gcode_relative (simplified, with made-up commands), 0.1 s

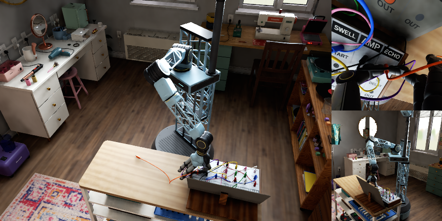R 417 613 62, 8 0 -100, 88 -47 8, 7, tips 0 -17 157, 30 107 170, 0 13 159, -30 107 171. Base. Camera 1190 1318 1410, -46 -62 -63, -80 60 0

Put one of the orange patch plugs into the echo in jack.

G91 G1 X0.0 Y0.0 Z0.0 A0.0 B0.0 C0.0 S21.8
M100 (index) 0.0 3.1 -2.5
M100 (middle) 0.0 2.1 -0.2
M100 (ring) 0.0 2.5 -2.1
